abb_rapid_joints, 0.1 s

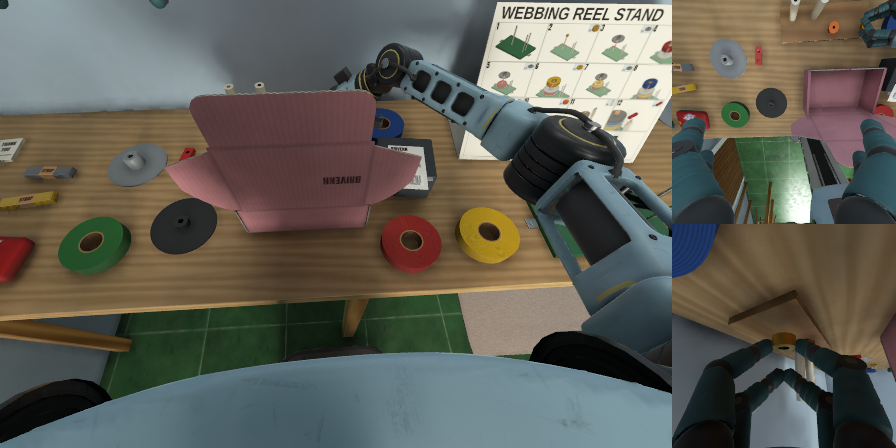R joints 75 21 -79 55 -78 46 51, 681 -23 866, 37 63 -68, -86 50 0, 20, tips 18 -18 131, 19 18 131, -19 6 130, -19 -6 130. L joints 133 32 -109 64 -58 112 -62, 505 232 1168, -3 0 -100, -7 -100 0, 112, tips 19 82 122, 19 -84 121, -19 -84 121, -19 83 121. Torso joints 621. Base. Camera 121 -5 1304, 49 -4 -87, -9 -100 0
T_ROB_R: MoveAbsJ [74.6,20.5,-78.6,54.6,-77.8,45.9,51.4], vmax, fine, tool0;
T_ROB_R: g_MoveTo 19.7;
T_ROB_R: Set_thumb [18.4,-17.8,130.9];
T_ROB_R: Set_index [18.6,18.1,130.9];
T_ROB_R: Set_middle [-18.6,5.9,130.2];
T_ROB_R: Set_ring [-18.6,-6.2,130.1];
T_ROB_L: MoveAbsJ [133.3,31.6,-109.3,64.1,-58.3,111.6,-62.2], vmax, fine, tool0;
T_ROB_L: g_MoveTo 111.7;
T_ROB_L: Set_thumb [18.6,82.4,121.5];
T_ROB_L: Set_index [18.6,-83.5,120.6];
T_ROB_L: Set_middle [-18.6,-83.5,120.6];
T_ROB_L: Set_ring [-18.6,82.6,121.2];
Set_torso [621.4];
Set_base [0.0,0.0,0.0];

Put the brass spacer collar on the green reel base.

T_ROB_R: MoveAbsJ [77.7,33.2,-78.6,70.7,-78.7,48.4,58.6], vmax, fine, tool0;
T_ROB_R: g_MoveTo 4.6;
T_ROB_R: Set_thumb [18.4,-9.8,127.9];
T_ROB_R: Set_index [18.6,6.1,126.9];
T_ROB_R: Set_middle [-18.6,-3.1,125.2];
T_ROB_R: Set_ring [-18.6,2.8,125.1];
T_ROB_L: MoveAbsJ [130.6,30.5,-113.0,60.9,-58.4,111.7,-75.7], vmax, fine, tool0;
T_ROB_L: Set_thumb [18.6,73.4,126.5];
T_ROB_L: Set_index [18.6,-73.5,126.6];
T_ROB_L: Set_middle [-18.6,-73.5,126.6];
T_ROB_L: Set_ring [-18.6,72.6,127.2];
